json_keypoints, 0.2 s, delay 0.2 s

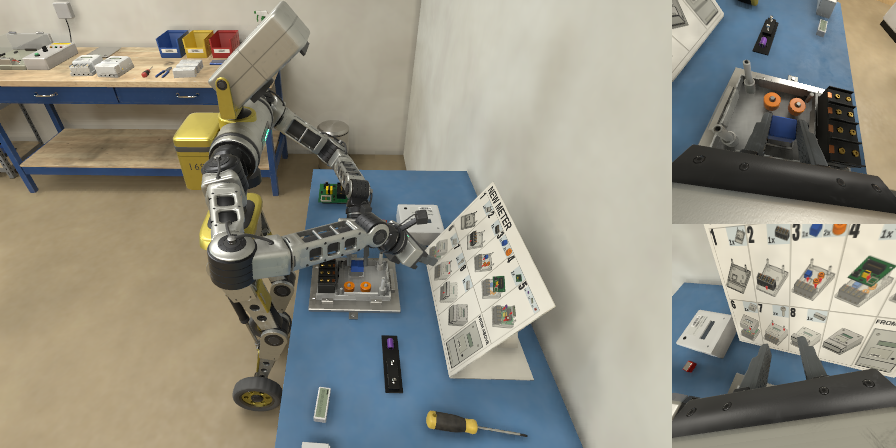R 535 -313 1062, 70 32 -64, 42 -91 0, 38. L 373 -224 945, 0 -76 -65, -100 0 0, 35. Base. Camera 333 -1019 1737, -2 77 -64, 100 2 0
{"right": {"points": [451.9, -351.9, 1138.9, 523.2, -287.0, 1061.8, 547.4, -339.6, 1061.7]}, "left": {"points": [373.0, -132.6, 1022.7, 345.2, -224.0, 945.1, 400.0, -224.1, 944.9]}, "base": [0.0, 0.0, 0.000]}

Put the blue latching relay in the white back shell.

{"right": {"points": [451.9, -351.9, 1138.9, 523.1, -287.0, 1061.8, 547.5, -339.7, 1061.8]}, "left": {"points": [371.1, -130.4, 1006.2, 348.3, -221.8, 928.6, 393.0, -221.9, 928.4]}}
